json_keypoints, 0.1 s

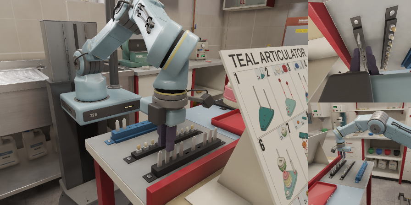R 718 -91 65, -1 0 -100, -100 0 1, 14. Base. Camera 997 -347 283, -75 58 -32, 61 79 1
{"arm": {"points": [718.8, -90.3, 185.4, 734.9, -90.6, 65.2, 700.9, -90.4, 65.5]}, "base": [0.0, 0.0, 0.000]}

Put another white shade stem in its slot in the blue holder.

{"arm": {"points": [717.8, -90.1, 172.9, 734.0, -90.4, 52.8, 700.0, -90.3, 53.0]}}
